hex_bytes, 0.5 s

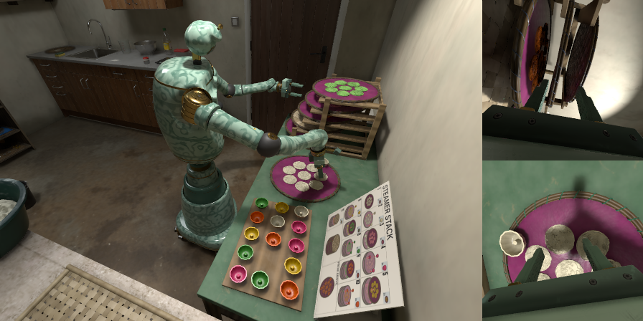R 370 771 874, 26 96 6, -18 10 -98, 70. L 355 573 1410, 84 -1 -55, -1 -100 0, 50. Base. Camera 837, -2 62 78, 100 4 0

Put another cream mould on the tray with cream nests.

5E8D556D986A654A9E5CF8008008008008008008BE800800800
